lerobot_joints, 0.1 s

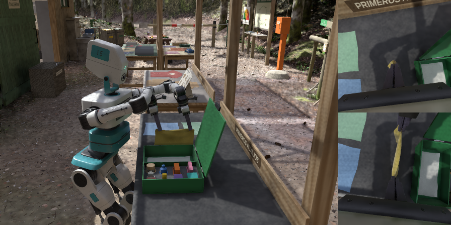R joints 110 -4 -87 102 -85 86 -94, 336 117 148, 25 10 -96, 37 -93 0, 2. L joints 101 38 -87 100 -95 97 -97, 520 191 149, 25 11 -96, 38 -93 0, 2. Torso joints 274. Base. Camera 991 -1618 903, -30 89 -33, 95 32 1
{"right_j1.pos": 110.4, "right_j2.pos": -3.7, "right_j3.pos": -87.3, "right_j4.pos": 102.5, "right_j5.pos": -85.1, "right_j6.pos": 85.6, "right_j7.pos": -94.4, "right_grip.pos": 2, "left_j1.pos": 101.4, "left_j2.pos": 38.3, "left_j3.pos": -86.9, "left_j4.pos": 99.7, "left_j5.pos": -95.3, "left_j6.pos": 96.9, "left_j7.pos": -97.4, "left_grip.pos": 1, "t1.pos": 274.0, "forward.pos": 0.0, "left.pos": 0.0, "turn_left.pos": 0.0}

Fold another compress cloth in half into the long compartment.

{"right_j1.pos": 110.4, "right_j2.pos": -3.8, "right_j3.pos": -87.3, "right_j4.pos": 102.4, "right_j5.pos": -85.0, "right_j6.pos": 85.6, "right_j7.pos": -94.5, "right_grip.pos": 1, "left_j1.pos": 101.4, "left_j2.pos": 38.3, "left_j3.pos": -86.9, "left_j4.pos": 99.7, "left_j5.pos": -95.3, "left_j6.pos": 96.8, "left_j7.pos": -97.4, "left_grip.pos": 1, "t1.pos": 274.0, "forward.pos": 0.0, "left.pos": 0.1, "turn_left.pos": 0.0}
